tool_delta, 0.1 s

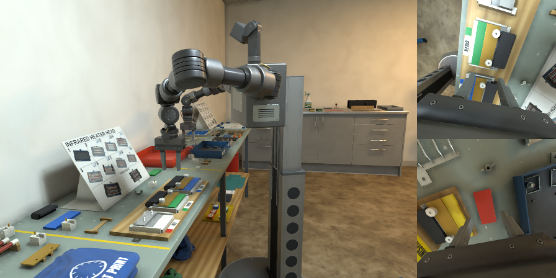R -155 390 2085, 1 100 0, 95 -1 -32, 62. L -154 316 1101, 0 100 0, -97 0 23, 48. Base. Camera 461, 0 18 98, 100 2 0

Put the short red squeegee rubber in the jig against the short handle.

R499500508501500501500 L500500500
